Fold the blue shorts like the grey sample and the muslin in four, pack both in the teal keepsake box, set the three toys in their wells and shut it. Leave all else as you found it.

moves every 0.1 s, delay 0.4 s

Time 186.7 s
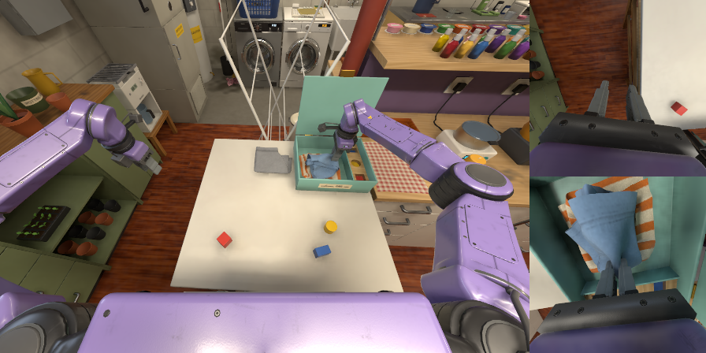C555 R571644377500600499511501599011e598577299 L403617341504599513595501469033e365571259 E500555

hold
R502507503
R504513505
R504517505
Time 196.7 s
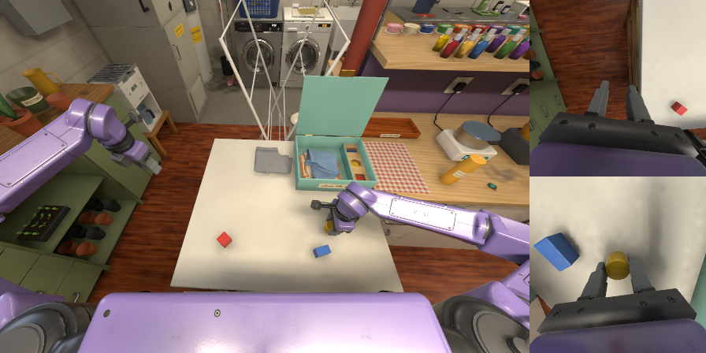C555 R557657306501600500506500600041e626579264 L403616341504599513595500469033e365571259 E500555

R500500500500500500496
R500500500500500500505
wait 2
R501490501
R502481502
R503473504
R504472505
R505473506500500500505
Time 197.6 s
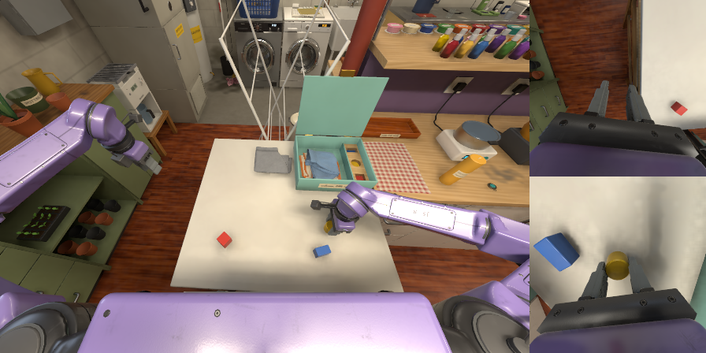C555 R557656306501600500506500600039e626579264 L403616341504599513595500469033e365571259 E500555

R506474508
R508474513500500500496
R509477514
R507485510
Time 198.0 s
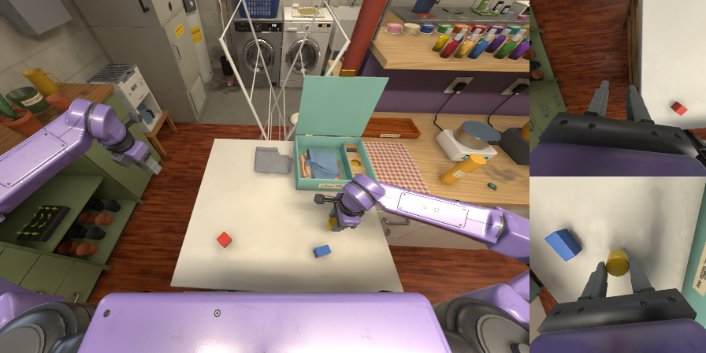C555 R558648307500600500506500600040e626577263 L403616341504599513595500469033e365571259 E500555

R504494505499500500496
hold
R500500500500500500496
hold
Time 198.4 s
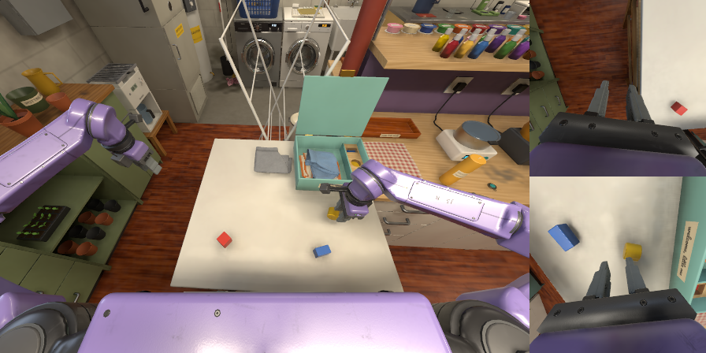C555 R561639312500600500506500600029e627574261 L403616341504599513595500469033e365571259 E500555

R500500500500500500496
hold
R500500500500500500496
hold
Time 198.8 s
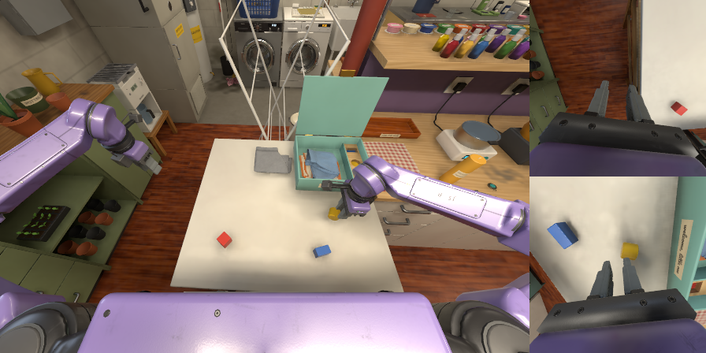C555 R561639312500600500506500600021e627574261 L403616341504599513595500469033e365571259 E500555

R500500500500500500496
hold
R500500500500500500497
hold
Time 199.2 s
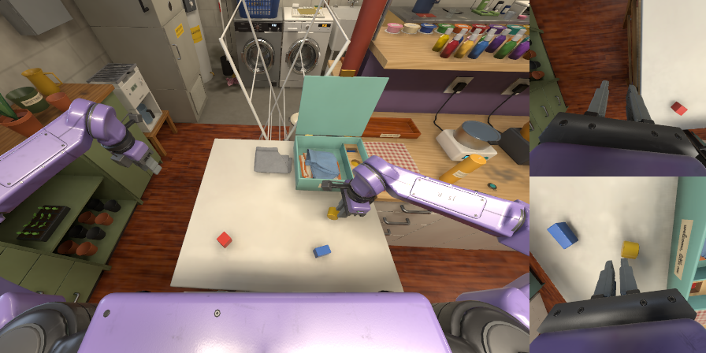C555 R561639312500600500506500600013e627574261 L403616341504599513595500469033e365571259 E500555

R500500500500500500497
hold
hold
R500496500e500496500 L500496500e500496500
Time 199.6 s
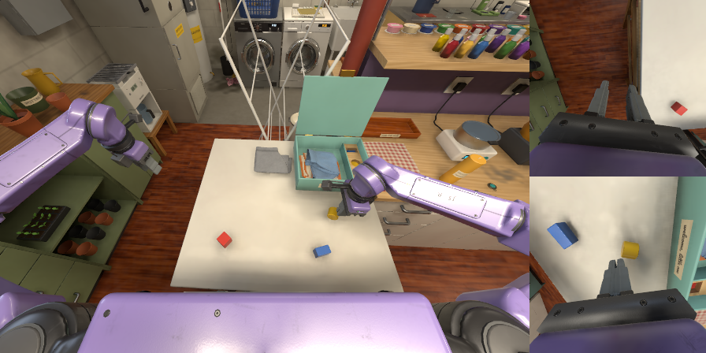C555 R561639312500600500506500600002e627574261 L403616341504599513595500469033e365571259 E500555

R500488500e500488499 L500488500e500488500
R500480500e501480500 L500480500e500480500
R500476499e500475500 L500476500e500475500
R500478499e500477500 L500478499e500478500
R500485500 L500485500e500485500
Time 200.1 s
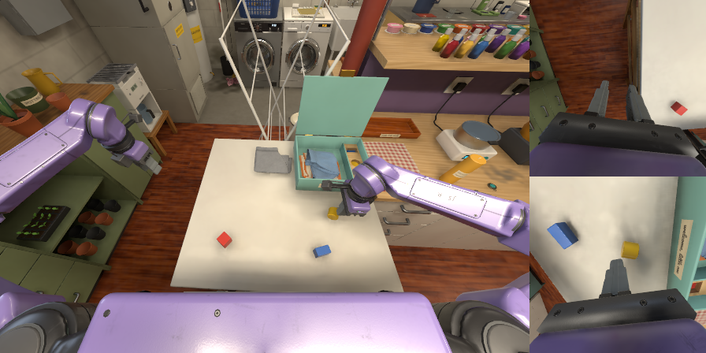C555 R561639312500600500506500600000e627574261 L403616341504599513595500469033e365571259 E500555

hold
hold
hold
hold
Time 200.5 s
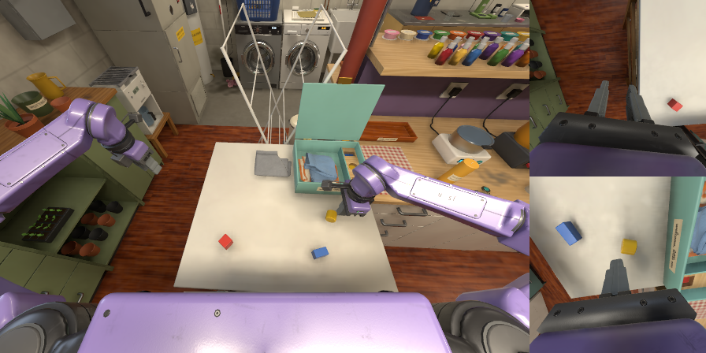C555 R561639312500600500506500600000e627573262 L403616341504599513595501469033e365571259 E500555

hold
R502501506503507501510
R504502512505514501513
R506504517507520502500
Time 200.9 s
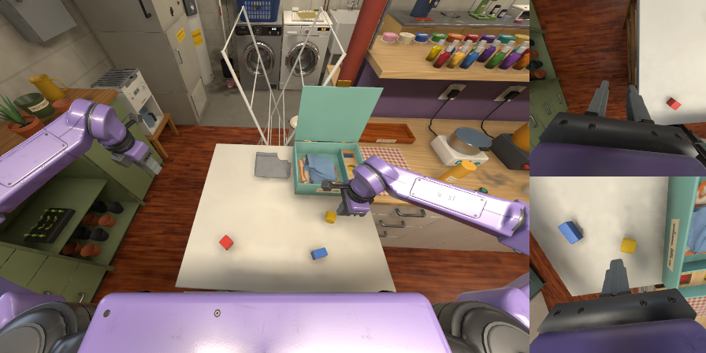C555 R561639312500600500506500600000e627574261 L403617341504599513595500469033e365571259 E500555

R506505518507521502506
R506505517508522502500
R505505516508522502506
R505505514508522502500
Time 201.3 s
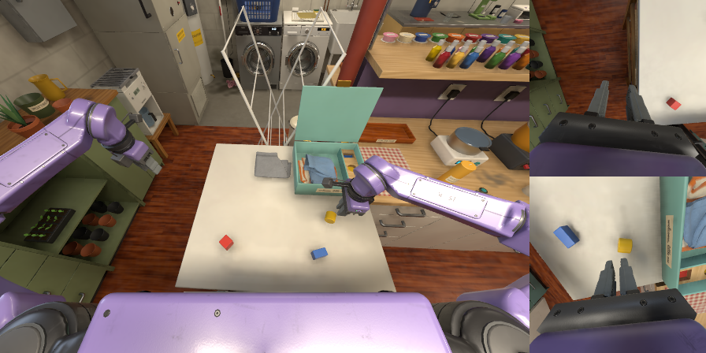C555 R562640315499600504519496598013e627574261 L403617341504599513595500469033e365571259 E500555

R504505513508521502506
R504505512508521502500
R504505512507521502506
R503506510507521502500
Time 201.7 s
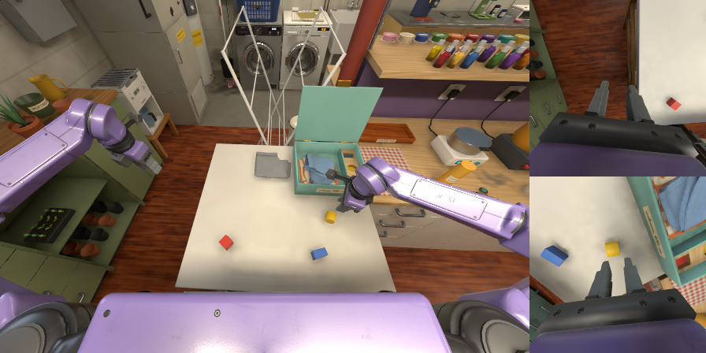C555 R564641320499599512541489591025e627574260 L403616341504599513595501469033e365571259 E500555

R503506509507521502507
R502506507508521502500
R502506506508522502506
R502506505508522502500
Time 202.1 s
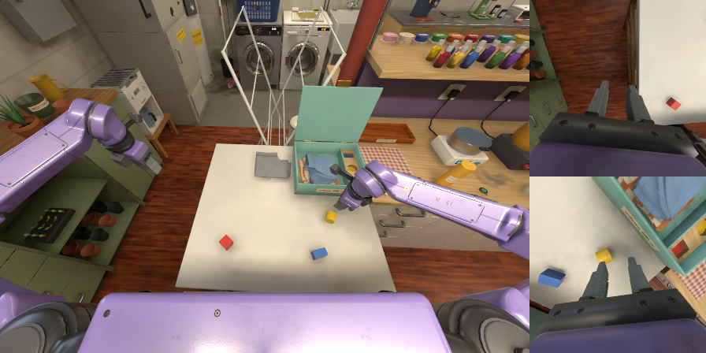C555 R565643325501598521563483576037e628575260 L403616341504599513595501469033e365571259 E500555

R502507504508521503500
R501507502509520504500
R500506501510519505503
R500506500511519505500
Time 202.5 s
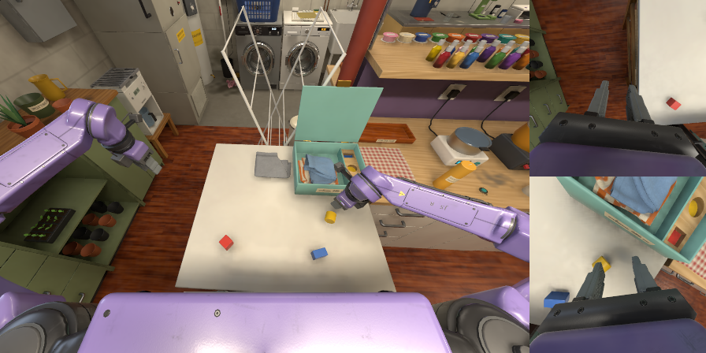C555 R566645327506596529580478556050e627576260 L403616341504599513595500469033e365571259 E500555

R499507499512518506500
R498507498512518506500
R498507496512518506504
R498507496512518506500e499510498
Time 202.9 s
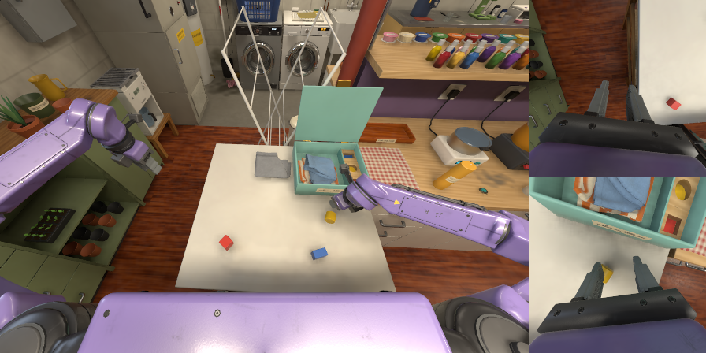C555 R566648328510592538593478529053e627577260 L403617341504599513595500469033e365571259 E500555

R498508495512518506500
R497508494512518506500
R498508494512518506503
R497508494511518506500
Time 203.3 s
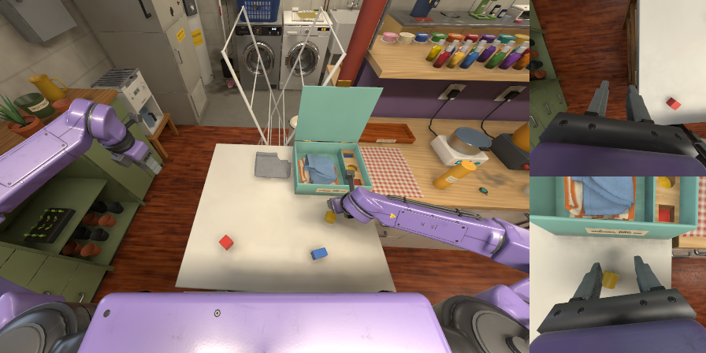C555 R566650327513587548598481508057e627578259 L403616341504599513595500469033e365571259 E500555

R497509493511518506500
R498510494511518506500
R498511494512517505500
R499511494511512502500
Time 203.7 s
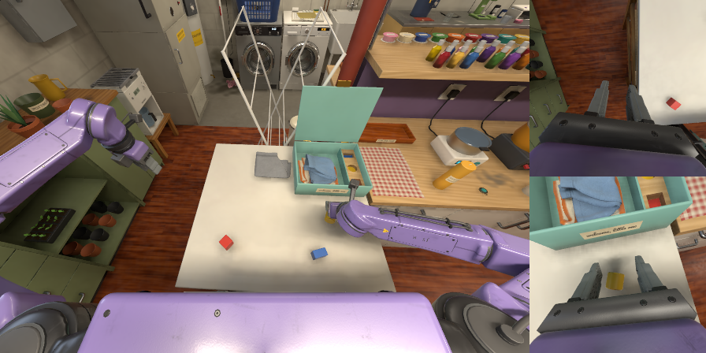C555 R565653325518581556598489485060e627582259 L403616341504599513595501469033e365571259 E500555

R498511494509507500500
R498512494508502498500
R498513494508500497500
R497515493508500496500
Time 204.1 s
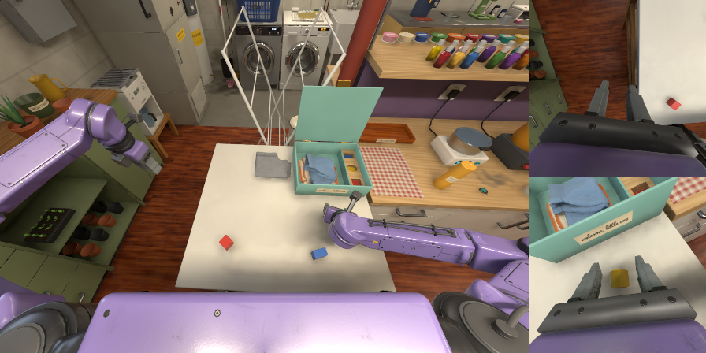C555 R564657323526573563593499462060e624587264 L403617341504599513595501469033e365571259 E500555

R497515493508500496497
R497516493508500496497
R497515494508500497500
R498511495
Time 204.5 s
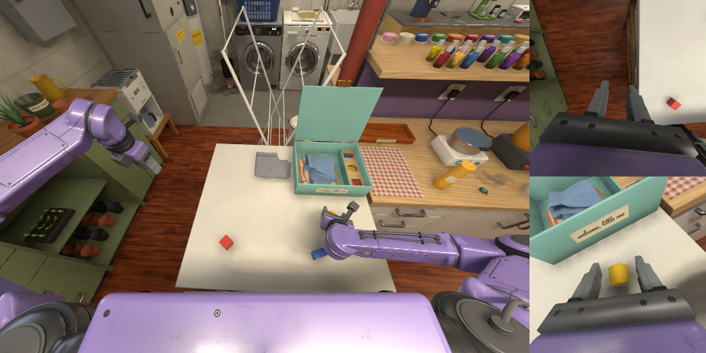C555 R564661321530565569592500460060e622592266 L403616341504599513595501469033e365571259 E500555

hold
hold
hold
hold
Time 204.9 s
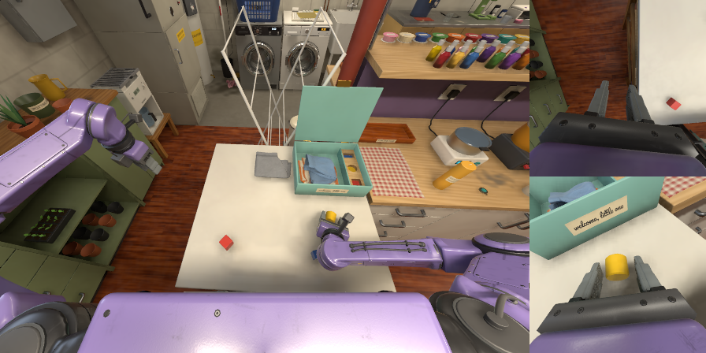C555 R563667319532558575592500460057e619597269 L403617341504599513595500469033e365571259 E500555

hold
R500500501500500500493
R500500501500500500485
R499500501
hold
R499500500500500500460
